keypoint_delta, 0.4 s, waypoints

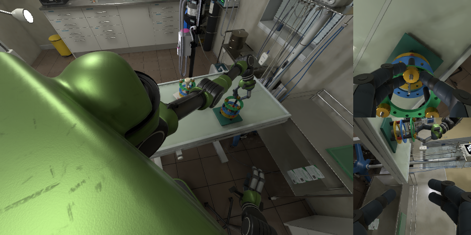R 339 615 103, 46 17 87, 8 -99 15, 49, tips 0 -34 145, 12 33 146, -12 33 146. L 422 644 591, 0 100 0, 72 0 -70, 19, tips 0 19 145, 12 -17 146, -12 -17 146. Base. Head 52 57. Camera 812, 0 84 55, 100 0 0

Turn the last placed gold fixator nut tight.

R500500500t500500500i500500500m500500500 L501501499519500525475499479t500505500i500494500m500493500 B500500500
